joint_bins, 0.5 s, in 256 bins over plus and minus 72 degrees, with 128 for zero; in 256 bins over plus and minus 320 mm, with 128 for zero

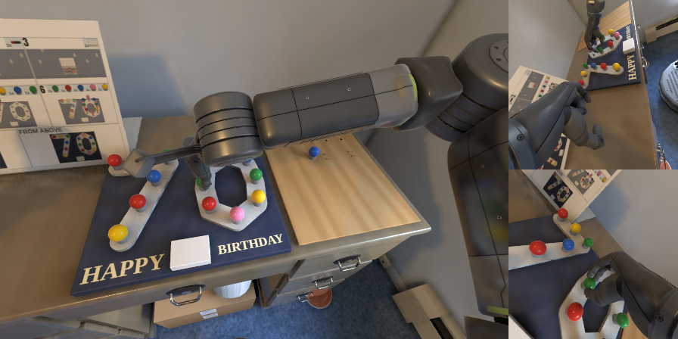R joints 126 26 -101 117 67 -72 82, 511 -11 63, 0 0 -100, 97 25 0, 20, tips 16 30 125, 24 64 126, 6 65 125, -10 43 56, -22 42 51. L joints 99 82 -55 108 118 -85 -31, 440 343 153, 0 0 -100, -47 88 0, 32, tips 16 -15 108, 16 -79 109, 6 -44 74, -10 -40 66, -21 -39 59. Torso joints 111. Base. Head -15 33. Camera 224 -21 412, 62 -22 -75, -25 -97 8

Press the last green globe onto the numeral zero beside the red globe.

130 130 130 128 132 127 124 89 128 123 128 128 132 128 128 132 128 128 128 129 128 128 129 128 128 128 128 128 128 128 84 128 128 128 128 128 128 128 128 128 128 128 128 128 128 128 128 128 128 128 128 128
